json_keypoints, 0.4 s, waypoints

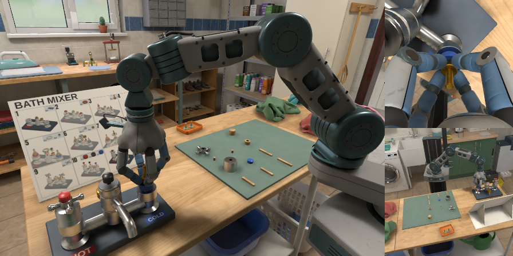R 385 506 123, 1 0 -100, 11 -99 0, 17, tips 0 -18 156, 18 0 156, 0 18 157, -18 0 157. Base. Camera -105 592 478, 84 -36 -41, -39 -92 2
{"arm": {"points": [384.0, 505.6, 242.9, 382.7, 524.0, 122.9, 386.9, 487.1, 123.0], "thumb": [0.0, -17.7, 155.8], "index": [18.5, 0.0, 156.4], "middle": [0.0, 18.5, 156.5], "ring": [-17.6, 0.0, 156.5]}, "base": [0.0, 0.0, 0.000]}

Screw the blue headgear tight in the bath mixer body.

{"arm": {"points": [384.2, 505.7, 243.8, 376.8, 525.8, 123.8, 393.0, 485.7, 123.9], "thumb": [0.0, -21.3, 156.2], "index": [22.1, 0.0, 156.7], "middle": [0.0, 22.2, 156.8], "ring": [-21.4, 0.0, 156.8]}}
